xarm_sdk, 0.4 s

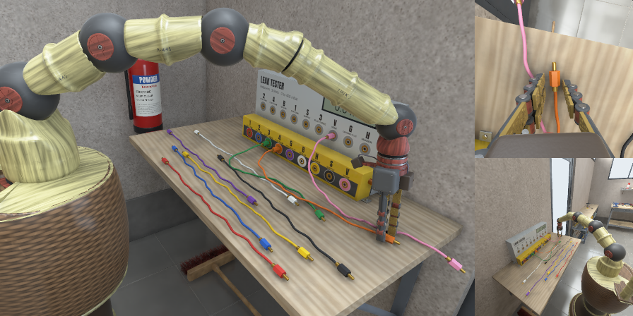R 563 -651 26, 0 -14 -99, -100 1 -1, 30. Base. Camera -184 -795 527, 69 58 -43, 66 -75 4
arm.set_servo_cartesian([563.1, -651.3, 25.8, -179.7, -8.1, -90.5])
arm.set_gripper_position(194)
base.move(0.0, 0.0, 0.0)

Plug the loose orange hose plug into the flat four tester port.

arm.set_servo_cartesian([562.1, -650.9, 21.3, -180.0, -8.0, -90.5])
arm.set_gripper_position(0)
base.move(0.1, 0.0, 0.0)
